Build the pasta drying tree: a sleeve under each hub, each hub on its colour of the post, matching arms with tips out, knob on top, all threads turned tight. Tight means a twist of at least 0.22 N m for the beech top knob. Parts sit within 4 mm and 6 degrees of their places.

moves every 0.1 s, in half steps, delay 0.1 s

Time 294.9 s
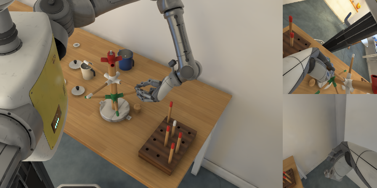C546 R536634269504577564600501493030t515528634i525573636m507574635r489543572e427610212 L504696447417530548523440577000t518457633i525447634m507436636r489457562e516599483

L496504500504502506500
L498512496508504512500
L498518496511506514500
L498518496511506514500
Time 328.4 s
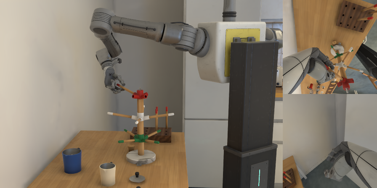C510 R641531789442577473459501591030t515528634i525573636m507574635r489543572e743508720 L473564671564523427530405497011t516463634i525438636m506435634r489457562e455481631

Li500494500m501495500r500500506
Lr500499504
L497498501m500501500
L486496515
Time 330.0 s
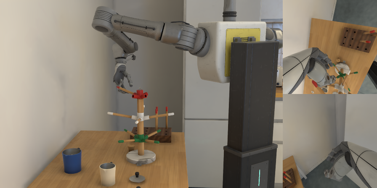C510 R641531789442577473459501591030t515528634i525573636m507574635r489543572e743508720 L482571694546560435557424470030t515472634i525426636m507426635r489456571e457479640

L589548542530500521500
L583548543531500522500
L578548545531498522500e509542567
L572548544531498522500e512548571
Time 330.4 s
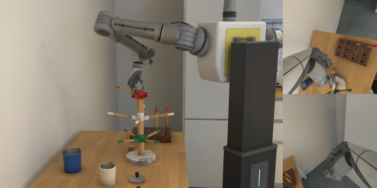C510 R641531789442577473459501591030t515528634i525573636m507574635r489543572e743508720 L500582704534579448568442456030t515472634i525426636m507426635r489456571e457485651

L565546541532498520500e516556568
L555542538534498521500
L547538532534498521500
L537532525534498521500
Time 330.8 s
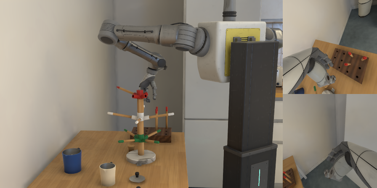C510 R641531789442577473459501591030t515528634i525573636m507574635r489543572e743508720 L513591714520592468576464446030t515472634i525426636m507426635r489456571e460495665

L529528519532496520500
L521520512531496520500
L513514506528498516500e515544523
L506506501519500512500
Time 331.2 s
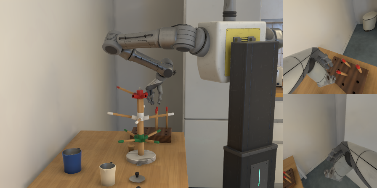C510 R641531789442577473459501591030t515528634i525573636m507574635r489543572e743508720 L519597720507599489581489442030t515472634i525426636m507426635r489456571e464508673

L502504496513498506500
L500500496507498504500
hold
hold
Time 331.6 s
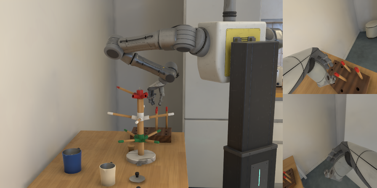C510 R641531789442577473459501591030t515528634i525573636m507574635r489543572e743508720 L520598721501600500582499442030t515472634i525426636m507426635r489456571e465513675

hold
hold
L498518499
L498538499
L499548497
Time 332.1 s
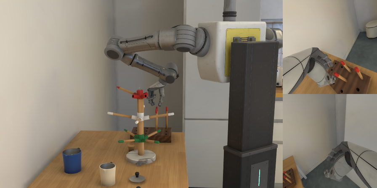C510 R642531789442577473459501591030t515528634i525573636m507574635r489543572e743508720 L519601721500600500582500442030t515472634i525426636m507426635r489456571e466514675

L501548498e510530507
L499548497e510528507
L499546497
L499542497
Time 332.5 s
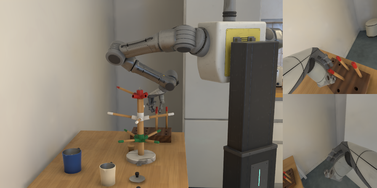C510 R641531789442577473459501591030t515528634i525573636m507574635r489543572e743508720 L519611721500600500582500442030t515472634i525426636m507426635r489456571e467520676

L500536496
L500520496
hold
hold
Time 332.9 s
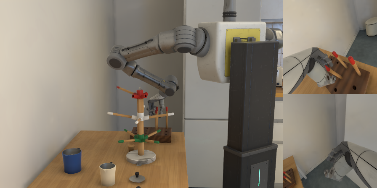C510 R641531789442577473459501591030t515528634i525573636m507574635r489543572e743508720 L520617721500600500582500442030t515472634i525426636m507426635r489456571e469526675

Lt500499500i500502500m500502500
Lt501496500i500505500m500505500
Li500505500
L499500497t501496500i500506500m500505500
Lt501497500i500506500m500505500
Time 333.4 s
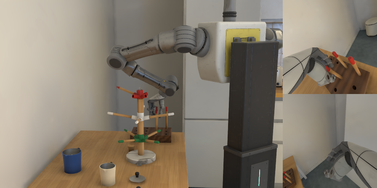C510 R641531789442577473459501591030t515528634i525573636m507574635r489543572e743508720 L520617721500600500582500442022t515469634i525431636m507431635r489456571e468526675

Lt500497500i500506500m500505500
Lt501497500i500506500m500505500
Lt501496500i500506500m500505500
Li500506500m500505500
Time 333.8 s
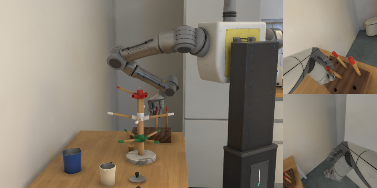C510 R641531789442577473459501591030t515528634i525573636m507574635r489543572e743508720 L520617721500600500582500442012t516465634i525438636m507437635r489456571e469526675

Lt501496501i500506500m500505500
Lt501496500m500505500
Lt500498499i500503499m500501499
Lt501492497i499504498m500503498r500500499
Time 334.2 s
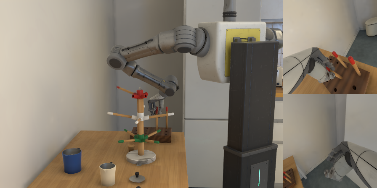C510 R641531789442577473459501591030t515528634i525573636m507574635r489543572e743508720 L520617721500600500582500442005t516463635i526443636m507441636r489456571e469526675

Lt501487495i498506497m499505496r500500497
L499494497t501486495i498506497m499506497
L499472497t501486496i498507498m500507497r500500497e497476505
L499442497t501487496r500500497e493456505
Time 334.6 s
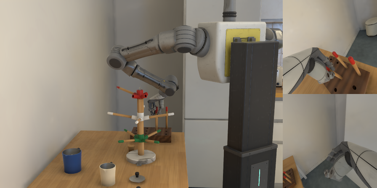C510 R641531789442577473459501591030t515528634i525573636m507574635r489543572e743508720 L520616721500600500582500442002t517461633i525444635m506442635r489456568e468526675

L499412497t501488496m500507497r500500497e487438500
L499396497t501488496i498507497r500499497e486428497
L499416497t501487496r500499497
L499450497t501487496r500499497
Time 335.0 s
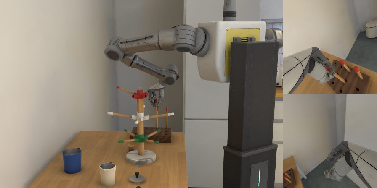C510 R641531789442577473459501591030t515528634i525573636m507574635r489543572e743508720 L519598721500600500582500442002t517461634i525445636m507441635r489456564e466514675

L498470499t501487496r500499497
L498474499t500487496
L499474497t500487496r500499498
L502474496t500487496r500499499e499494497
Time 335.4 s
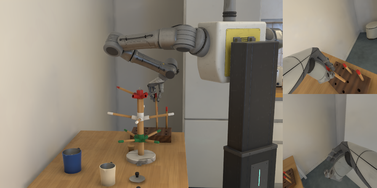C510 R641531789442577473459501591030t515528634i525573636m507574635r489543572e743508720 L519592721501600500582500442002t517461634i525445636m507441635r489454561e465509674

L504474497500502500500t500487496e492536476
L506474501t500487496e487600449
L507474504502504501500t500487496e502670428
L493476496497498496500t500487496i499506498e517678419
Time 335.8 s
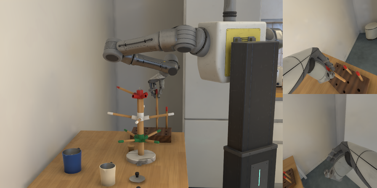C510 R642531789442576473459501591030t515528634i525573636m507574635r489543572e743508720 L521586722501600500581499441002t517461634i525445636m507441635r489454560e463516669

L479476492484486483500t500487496e502582445
L477476493474480472500t500488495e479470479
L478470496470480465500t500488495i498506497e469406496
L474466494469478463500t500488495e467396486
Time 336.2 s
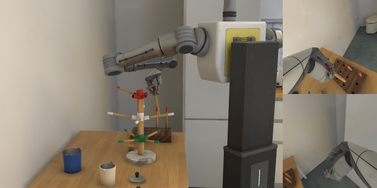C510 R641531789442577473459501591030t515528634i525573636m507574635r489543572e743508720 L518582721515598488584481450001t517460634i526445636m507441635r489454560e463533659

L468462489470476461500t500488496e473414473
L460458482470474461500t500488496e478440463
L453454477470474461500t500488496e481450457
L447452472471472463500t500488496e482456451
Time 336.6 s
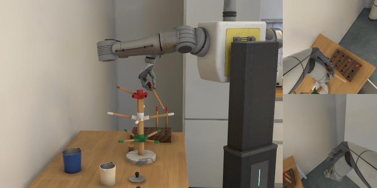C510 R641531789442577473459501591030t515528634i525573636m507574635r489543572e743508720 L513574718544586473582449472001t517460633i526445635m507441635r489454560e457516653

L441450466473470464500t500488496
L437450460473468464500t500488496
L432448453474468467500t500488496
L425448443473466469500t500488496m499508496
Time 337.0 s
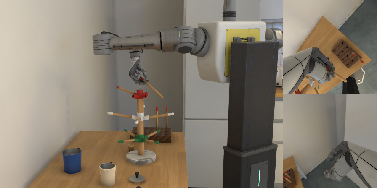C510 R641531789442577473459501591030t515528634i525573636m507574635r489543572e743508720 L502563711570566472568427500001t517460633i526445635m507441635r489454560e454507642

L419446433474464472500t499488496
L417448424475462474500t499488496i498505498
L415450414476460477500t499488496
L417454406475458479500t499488496
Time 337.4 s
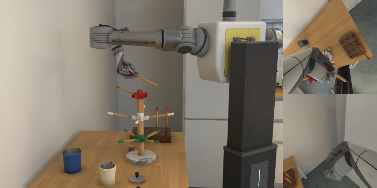C510 R641531789442577473459501591030t515528634i525573636m507574635r489543572e743508720 L487551698587546484549418529001t517460633i526445635m506442635r489454560e453499626

L420460400477458484500t499488496
L422466395478460487500t499488496
L428472389481460488500t499488496
L435478383482460491500t499488496
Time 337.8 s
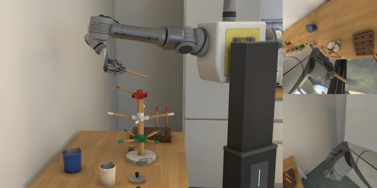C510 R641531789442577473459501591030t515528634i525573636m507574635r489543572e743508720 L471542679594534505526419553001t517460633i525445635m506442635r489454560e457489608

L440486377483460494500t499488496
L447492376485460495500t499488496
L455500373487460498500t498488496
L464508373489460499500t498489496
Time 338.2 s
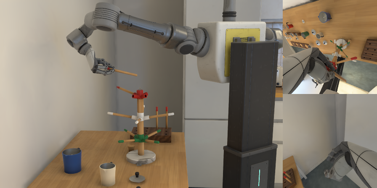C510 R641531788442577473459501591030t515528634i525573636m507574635r489543572e743508720 L460540655590531530504424565001t517460633i525445635m506442635r489454560e465478591

L472518372494460499500t498489496
L482528373498460499500t498489496
L491536373500462500500t498489496
L503546377503462499500t498488496
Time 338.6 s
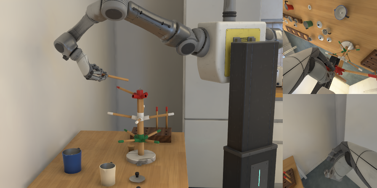C510 R641531788442577473459501591030t515528634i525573636m507574635r489543572e743508721 L454544630578531554484426566001t517460633i525445635m506442635r489454560e475466580

L515558385508464497500t498489496e521486479
L524564398513468495500t498489496
L529560427516476495500t498489496
L533552452515484492500t497489496e495524488
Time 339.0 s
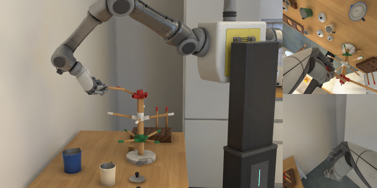C510 R641531788442577473459501591030t515528634i525573636m507574635r489543572e743508721 L457556609563524574466423553001t517460633i525445635m506442635r489454560e480462576

L532544476514492494500t497489496e496532480
L529534494513498495500t497489496e499532479
L523520503508500497500t497489496e499520488
L513508502t497489496
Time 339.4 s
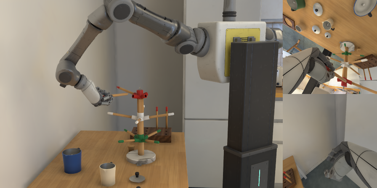C510 R641531788442577473459501591030t515528634i525573636m507574635r489543572e743508721 L463564605560512579460419543001t517460633i525445635m506442635r489454560e479468573

L505500498t497489496
Lt497489496
Lt497489496
Lt497489497
Lt496489497
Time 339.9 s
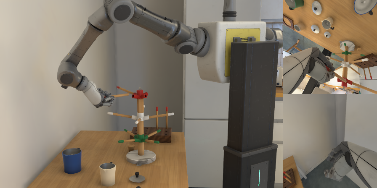C510 R641531789442577473459501591030t515528634i525573636m507574635r489543572e743508721 L463565605560512579460419543001t517461633i525445635m506442635r489454560e479469572

L504498497t496489496
Lt496488496
Lt496488496
Lt496489496
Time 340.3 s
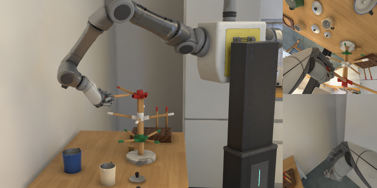C510 R641531788442577473459501591030t515528634i525573636m507574635r489543572e743508721 L464565605560512579460419543001t517460633i525445635m506442635r489454560e479468572

Lt496489496
Lt502490497r500502501
Lm500505497
hold
Lr500502501
Lm500506497
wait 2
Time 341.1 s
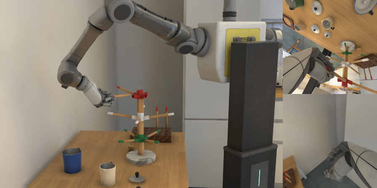C510 R641531788442577473459501591030t515528634i525573636m507574635r489543572e743508721 L464565605560512579460419543001t517460633i525445635m506441635r489457562e479468572

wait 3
L505502503499504502500
L511504505497506501500
L514504507497506501500
L514504507497506501500
L513504506
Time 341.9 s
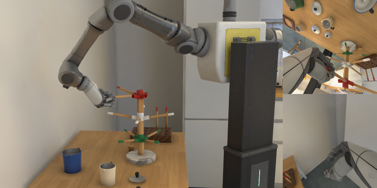C510 R641531789442577473459501591030t515528634i525573636m507574635r489543572e743508721 L465566606562514577462419545001t517460633i525445635m506441635r489457562e479468572

L512502504
L508500502499502502500
L504498504499506502500
L494492517494516504500
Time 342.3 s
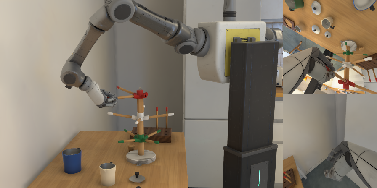C510 R641531788442577473459501591030t515528634i525573636m507574635r489543572e743508721 L467566608564515576463420547001t517460633i525445635m506441635r489457562e480468572

L484488528489524504500
L481486533489526504500
L485488530491524505500
L493492519
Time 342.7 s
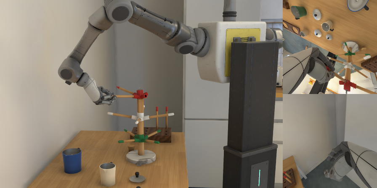C510 R641531789442577473459501591030t515528634i525573636m507574635r489543572e743508721 L465565612573521565472422556001t517460633i525445635m506441635r489457562e478469574

hold
L504498497500500500500
hold
L501498498
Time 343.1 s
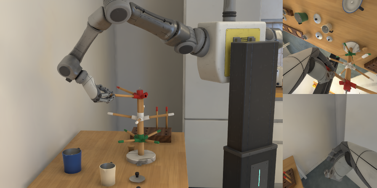C510 R641531788442577473459501591030t515528634i525573636m507574635r489543572e743508721 L464564614577523560477423559001t517460633i525445635m506441635r489457562e477469575

hold
hold
hold
L502498501
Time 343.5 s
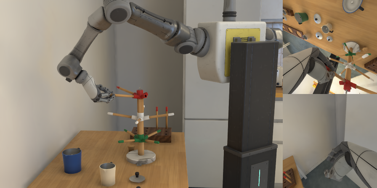C510 R641531789442577473459501591030t515528634i525573636m507574635r489543572e743508721 L464564614577523560477423560001t517460633i525445635m506441635r489457562e477469575

hold
hold
hold
L510500507
L519500516500502500500
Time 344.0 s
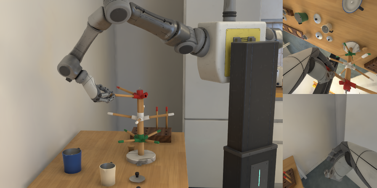C510 R641531788442577473459501591030t515528634i525573636m507574635r489543572e743508721 L464564615577523560477423560001t517460633i525445635m506441635r489457562e477469575

L521502517
L516502512
L511500505
hold
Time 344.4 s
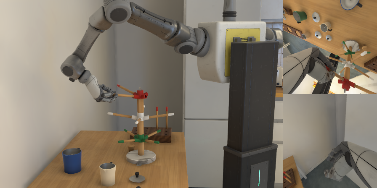C510 R641531788442577473459501591030t515528634i525573636m507574635r489543572e743508721 L467565618577523559477423560001t517460633i525445635m506442634r489457562e478469575

hold
hold
Lt501493498i499504499m500504498r500501501
Lt500497499i500501499m500502499r500501500
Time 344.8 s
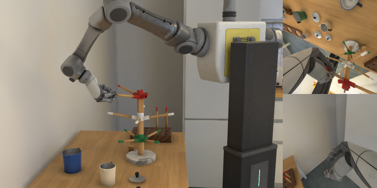C510 R641531788442577473459501591030t515528634i525573636m507574635r489543572e743508721 L467565618577523559477423560001t517460633i525445635m506442634r489457562e478469574

Lt500501500i500499500m500499500r500499500
Lr500499499
Lt500501500i500499500m500499500
Lt500501500i500499500m500499500
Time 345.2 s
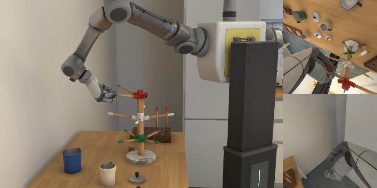C510 R641531788442577473459501591030t515528634i525573636m507574635r489543572e743508721 L467565618577523559477423560004t516462634i526444635m506440635r489457562e478469574

Lt500503500i500497500m500497500
Lt499507500i500490500m500492500r500500503
Lt498510500i500484499m500488500r500500506
Lt499509500i500486500r500501506
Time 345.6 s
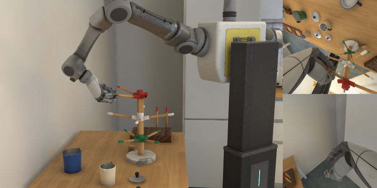C510 R641531788442577473459501591030t515528634i525573636m507574635r489543572e743508721 L468564618577523559477423560016t516467634i526437635m506434635r489457563e478469574

Lt499504501i500492501m501495501r500500506
L501500498499500502500i500498501
L498498495t500499500r500499503
L479494479
